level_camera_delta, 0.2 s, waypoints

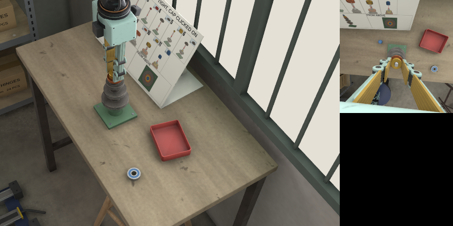R -85 1168 1096, 0 100 0, 51 0 -86, 34. Camera 1379, 6 78 62, 100 -7 0

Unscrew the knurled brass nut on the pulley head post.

R500500500500464500466
